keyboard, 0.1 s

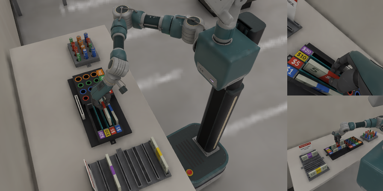R -173 1064 770, 7 100 3, -92 8 -39, 6, tips 15 36 124, 24 58 125, 7 58 125, -10 42 56, -22 41 51. Base. Camera 1179, 1 79 61, 100 -1 0

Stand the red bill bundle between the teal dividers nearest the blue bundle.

> f11 x6
